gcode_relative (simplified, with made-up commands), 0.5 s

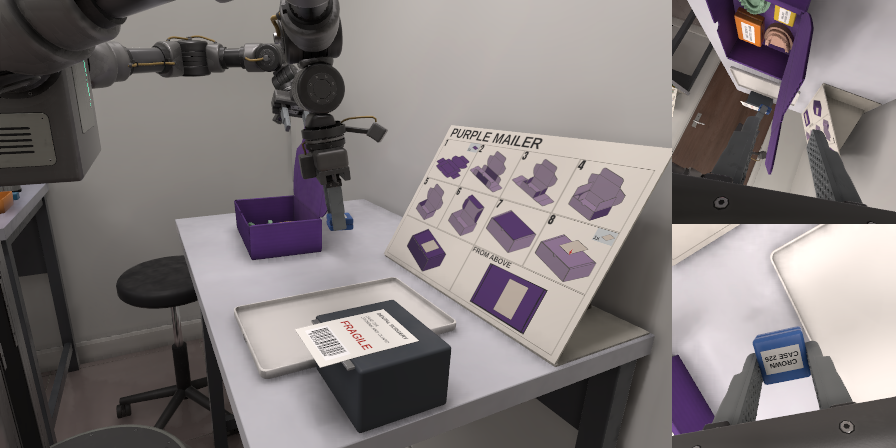R 500 -263 128, 14 -3 -99, -24 -97 0, 39. L 590 189 242, -15 -81 -57, 98 -7 -17, 44. Base. Camera 221 -893 330, 39 87 -29, 92 -40 0

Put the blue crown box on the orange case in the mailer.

T1 G91 G1 X-37.4 Y111.9 Z-5.6 A-0.2 B0.0 C5.0 S31.0
